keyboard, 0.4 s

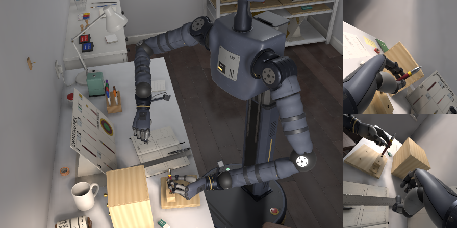R -177 1118 1229, -1 99 -10, -8 -10 -99, 12, tips 17 27 107, 17 66 108, 6 43 74, -10 40 66, -21 39 59. L -73 1140 1015, -91 -5 42, 42 4 91, 6, tips 15 -37 124, 23 -58 126, 5 -58 124, -10 -42 57, -21 -38 55. Base. Camera 1268, -4 62 78, 100 6 0

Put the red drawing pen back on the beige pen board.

L> a3 f7 w1 x6
